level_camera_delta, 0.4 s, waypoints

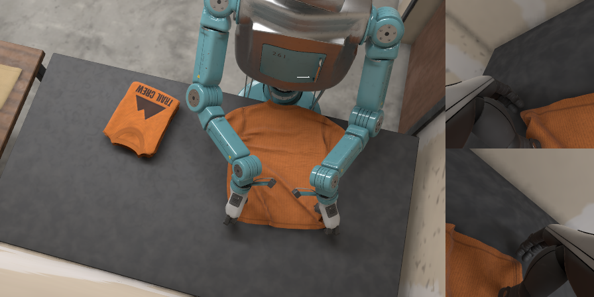R 17 1497 272, 3 100 6, -45 7 -89, 58, tips 15 11 124, 21 83 126, 4 84 125. L 297 1496 238, -3 100 6, -44 -7 90, 58, tips 15 -10 124, 21 -84 125, 4 -83 125. Base. Camera 1528, -2 95 31, 100 2 0

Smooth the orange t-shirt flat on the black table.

R500515500500500500501t500500500i500500500m500500500 L500516500500500500501t500501500i500500500m500500500 B500500500
